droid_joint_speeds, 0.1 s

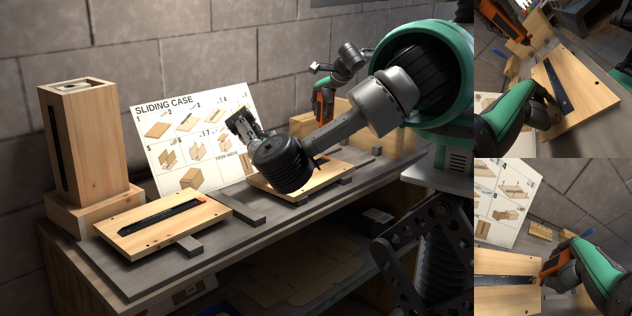R joints 73 41 -79 125 38 -108 101, 429 -107 1037, 6 -1 -100, 89 -46 6, 36, tips 14 20 124, 20 71 125, 4 71 125, -13 71 121, -28 67 109. L joints 45 37 -53 86 89 -70 -63, 459 90 893, 1 -5 -100, 6 100 -5, 9, tips 14 -30 125, 15 -64 125, 6 -44 74, -10 -40 66, -21 -39 60. Torso joints 341. Base. Camera -309 1041 1454, 64 -67 -38, -73 -68 -3

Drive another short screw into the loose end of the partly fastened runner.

[-0.02, 0.00, -0.01, -0.01, -0.03, 0.02, 0.01, 0.79, 0.010, 0.002, -0.005, 0.000, 0.000, 0.000, -0.002, 0.010, -0.001, 0.000, 0.000, 0.000, 0.000, 0.000, 0.000, 0.01, -0.01, 0.00, -0.01, 0.00, 0.00, 0.00, 0.88, 0.000, 0.000, 0.000, 0.000, 0.000, 0.000, 0.000, 0.000, 0.000, 0.000, 0.000, 0.000, 0.000, 0.000, 0.000, -0.001, 0.000, 0.000, 0.00]
